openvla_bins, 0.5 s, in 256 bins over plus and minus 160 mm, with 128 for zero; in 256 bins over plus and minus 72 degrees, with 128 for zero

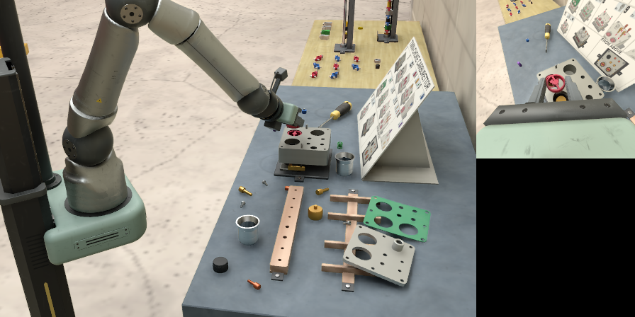R 144 -101 1495, 49 18 85, 82 24 -52, 38. Base. Camera 746, -4 -88 -47

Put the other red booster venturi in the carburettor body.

123 155 123 131 128 126 66 128 128 128
